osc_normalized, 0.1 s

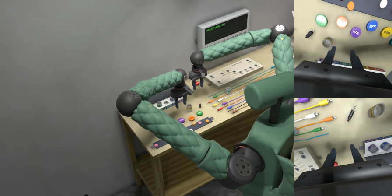R 687 -254 88, 0 1 -100, 27 96 1, 45. L 660 -57 78, 0 1 -100, 26 96 1, 45. Base. Camera -366 1003 1279, 63 -49 -61, -68 -72 -12

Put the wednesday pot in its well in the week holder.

[-0.091, -0.112, -0.010, 0.000, 0.000, 0.000, 0.18, -0.024, -0.079, -0.008, 0.000, 0.000, 0.000, 0.18, 0.000, 0.000, 0.000]
